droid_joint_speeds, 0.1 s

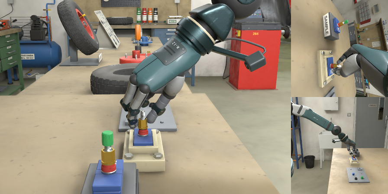R joints 13 14 107 14 -40, 621 -144 66, 14 -43 -89, 95 30 0, 9, tips 15 30 124, 15 64 126, 6 44 73. Torso joints 486. Camera 787 335 240, -32 -91 -26, -94 34 -1

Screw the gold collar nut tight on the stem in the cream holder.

[0.00, -0.03, 0.07, -0.12, -0.16, 0.99, 0.000, 0.000, 0.000, 0.000, 0.000, 0.000, 0.000, 0.000, 0.000, 0.000]
